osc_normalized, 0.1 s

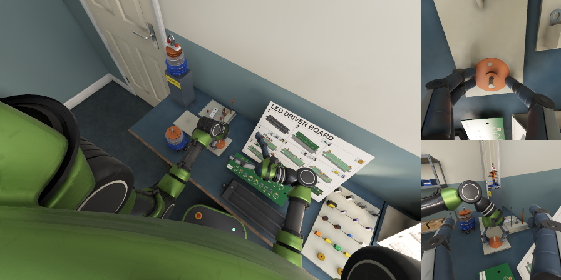R 417 -12 221, 53 85 0, 85 -53 0, 126, tips 0 -75 146, 12 74 147, -12 74 147. L 498 115 25, 0 0 -100, 86 -52 0, 49, tips 0 33 145, 12 -34 147, -12 -33 147. Camera 91 21 848, 43 15 -89, 33 -94 0

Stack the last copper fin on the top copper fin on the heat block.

[0.000, 0.000, 0.000, 0.000, 0.000, 0.000, -1.00, 0.000, 0.000, 0.000, 0.000, 0.000, 0.000, 0.000, 0.000, 0.000, 0.002, 0.002, 0.096, 0.000, 0.000, 0.000, 0.45, 0.000, 0.000, 0.000, 0.000, 0.000, 0.000, 0.000, 0.000, 0.000]
